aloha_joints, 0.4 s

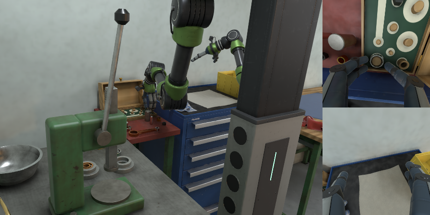R joints 19 13 123 49 -93 81, 627 -299 1192, 76 -9 -64, -12 -99 0, 126, tips 0 -75 146, 12 74 147, -12 74 147. L joints -17 16 88 -12 -68 -161, 605 77 947, -4 0 -100, 100 1 -4, 36, tips 0 27 146, 12 -26 147, -12 -26 147. Torso joints 735. Base. Camera -764 840 1489, 80 -50 -33, -51 -86 6
[-0.302, 0.283, 1.534, -0.203, -1.186, -2.814, 0.29, 0.000, 0.027, 0.146, 0.012, -0.026, 0.147, -0.012, -0.026, 0.147, 0.336, 0.223, 2.140, 0.855, -1.616, 1.407, 1.00, 0.000, -0.075, 0.146, 0.012, 0.074, 0.147, -0.012, 0.074, 0.147, 0.735, 0.000, 0.000, 0.000]

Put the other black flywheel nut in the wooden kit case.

[-0.357, 0.163, 1.764, -0.261, -1.316, -2.734, 0.29, 0.000, 0.027, 0.146, 0.012, -0.026, 0.147, -0.012, -0.026, 0.147, 0.336, 0.223, 2.141, 0.855, -1.616, 1.407, 1.00, 0.000, -0.075, 0.146, 0.012, 0.074, 0.147, -0.012, 0.074, 0.147, 0.735, 0.000, 0.000, 0.000]
